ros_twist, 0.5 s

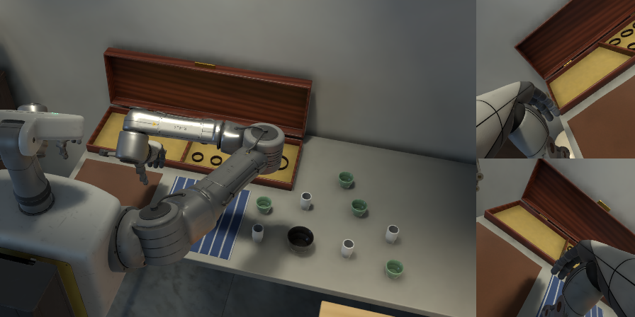R 504 -25 141, -1 0 -100, 100 0 -1, 53, tips 13 16 134, 25 85 136, 6 85 135, -11 86 131. L 540 236 143, 0 0 -100, -100 0 0, 53, tips 13 -16 134, 25 -85 136, 6 -85 135, -11 -86 131. Base. Camera -547 -536 1382, 68 16 -72, 24 -97 2

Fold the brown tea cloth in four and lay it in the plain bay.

right_twist: {linear: {x: -0.014, y: 0.057, z: -0.150}, angular: {x: 0.00, y: 0.00, z: 0.00}}
right_gripper: {position: 0.053}
right_thumb: {thumb_x: 0.000, thumb_y: 0.000, thumb_z: 0.000}
right_index: {index_x: 0.000, index_y: 0.000, index_z: 0.000}
right_middle: {middle_x: 0.000, middle_y: 0.000, middle_z: 0.000}
right_ring: {ring_x: 0.000, ring_y: 0.000, ring_z: 0.000}
left_twist: {linear: {x: -0.065, y: -0.022, z: -0.151}, angular: {x: 0.00, y: 0.00, z: 0.00}}
left_gripper: {position: 0.053}
left_thumb: {thumb_x: 0.000, thumb_y: 0.000, thumb_z: 0.000}
left_index: {index_x: 0.000, index_y: 0.000, index_z: 0.000}
left_middle: {middle_x: 0.000, middle_y: 0.000, middle_z: 0.000}
left_ring: {ring_x: 0.000, ring_y: 0.000, ring_z: 0.000}
cmd_vel: {linear: {x: 0.000, y: 0.000}, angular: {z: 0.000}}
